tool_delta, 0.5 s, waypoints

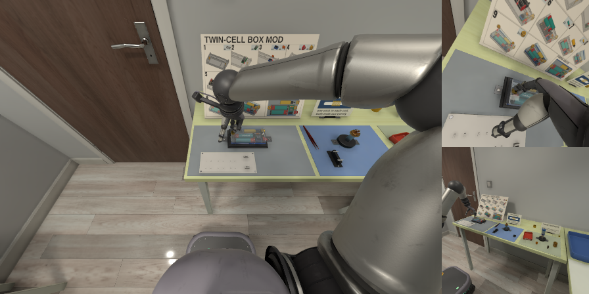R 23 385 328, -20 94 -27, 53 33 78, 79, tips 13 -7 104, 20 85 106, 6 85 105, -8 34 55. Base. Camera 456, 0 82 58, 100 0 0

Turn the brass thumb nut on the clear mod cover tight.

R537527495500549638499t500500500m498499501r500500500 B500500500
